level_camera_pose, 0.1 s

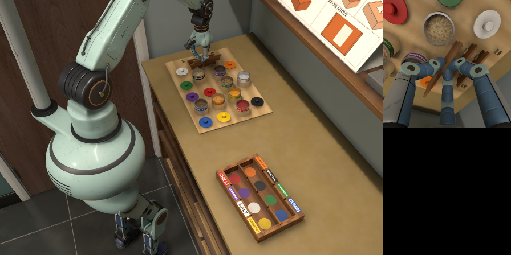R 9 990 1266, 1 100 0, -33 0 94, 0, tips 0 -11 146, 5 4 145, -5 4 146. Base. Camera 1090, -3 75 66, 100 4 0
R502748567501600500467500594000t500500500i500500500m500500500 B500500500

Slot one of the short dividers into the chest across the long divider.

R505746555500600499466501594020t500520487i475485479m524485479
